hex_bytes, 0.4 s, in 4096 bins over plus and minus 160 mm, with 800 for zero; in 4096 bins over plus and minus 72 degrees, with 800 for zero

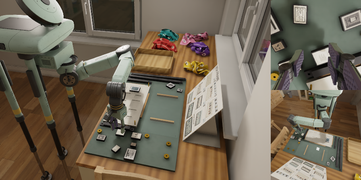R -100 825 803, 0 100 1, -81 -1 59, 43. Base. Camera 922, -1 59 81, 100 2 0

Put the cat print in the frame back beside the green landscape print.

AC66A28B1803801857A7D800800800
